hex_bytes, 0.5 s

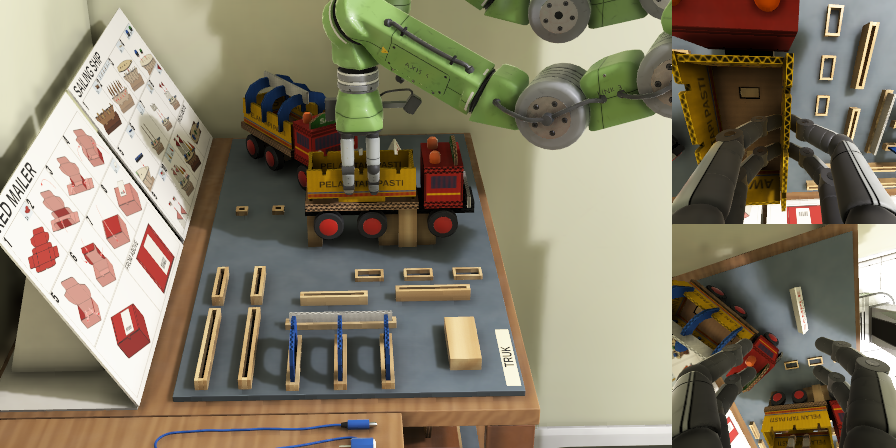R 53 635 1811, -9 100 0, 97 8 -22, 70, tips 19 -43 147, 18 43 147, -18 43 146, -18 -42 147. L 18 712 1515, 1 100 -6, -1 -6 -100, 0, tips 18 7 146, 18 -8 146, -18 -8 146, -18 7 146. Base. Camera 833, -1 46 89, 100 3 0

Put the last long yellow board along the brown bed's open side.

8008008008008008007258008008008008008008008008008008008008057F388D7CC7FF7EBFFF8007F57F480080080080080080080080C80D800800800
